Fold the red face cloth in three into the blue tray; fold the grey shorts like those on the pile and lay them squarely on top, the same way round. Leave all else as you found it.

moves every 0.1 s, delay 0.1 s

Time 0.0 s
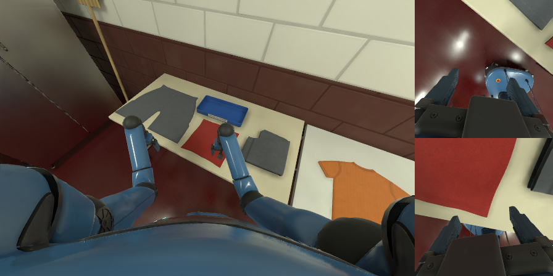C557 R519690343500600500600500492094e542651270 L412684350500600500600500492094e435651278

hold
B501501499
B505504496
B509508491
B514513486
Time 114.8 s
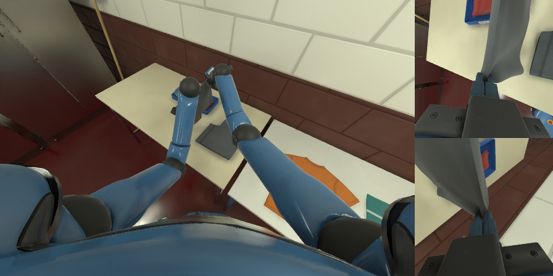C557 R500628435476565572437433539006e533606317 L465628388471578555567558453007e463637300

R497513504505501503500 L500514502499498502500
R498518505505501504500 L499517503498498502500
R499517505505502504500 L499517503498498502500
R500518504504502503500 L499518503498498502500
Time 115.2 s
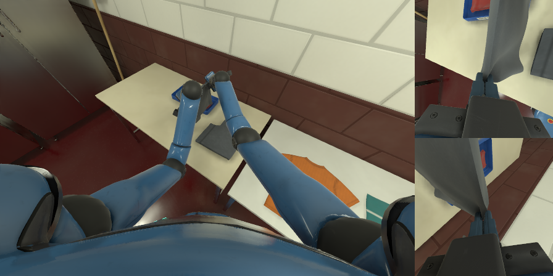C557 R499634437474559576441428536006e533608316 L465634389468579553566558453007e464637299

R499518503504501503500 L500519502498498502500
R500518503 L501518502499498503500
R502517503502501502500 L502517502499498503500
R506514502 L505515501499498502500
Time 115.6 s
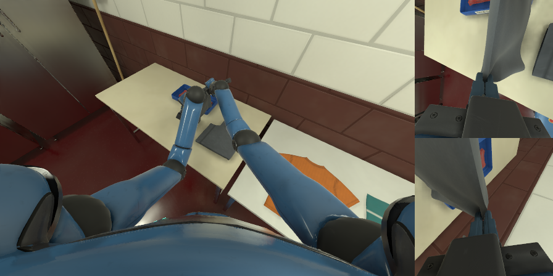C557 R499643439473554579444424533006e534610315 L465643391463579549565560454007e464638298

R509513500500500500500 L509513499499498501500
R512511498 L513512497499499501500
R515511496499499499500 L515511496499499501500
R516514495498498499500 L515513495498498501500
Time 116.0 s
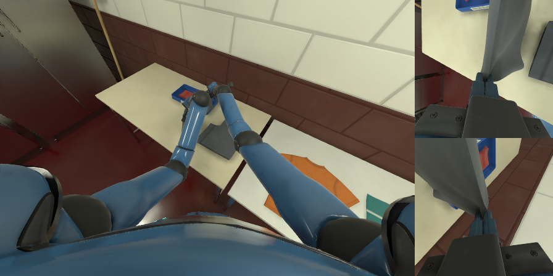C557 R503648439473555579444424534006e536611314 L469648391460579547565560454007e466638297

R516515496498498498500 L516515495
R516515495497499498500 L516515495499499501500
R516513494497499498500 L516514494499499501500
R516510493497498498500 L515509492499499501500
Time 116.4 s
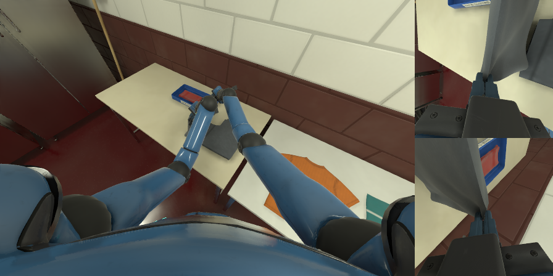C557 R510655437472559576441427535006e539614314 L476655389458579545565560454007e468638296

R515507492496497499500 L516506491499499501500
R515503491496497499500 L515504490
R515502490496498498500 L515503490499499500500
R514504490496498499500 L513503490
